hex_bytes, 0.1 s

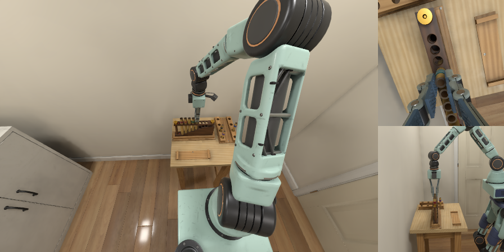R 48 562 515, 1 100 1, 4 1 -100, 16. Base. Camera 761, 0 78 62, 100 0 0

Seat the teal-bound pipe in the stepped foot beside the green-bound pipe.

8007FF818800800800EFD800800800
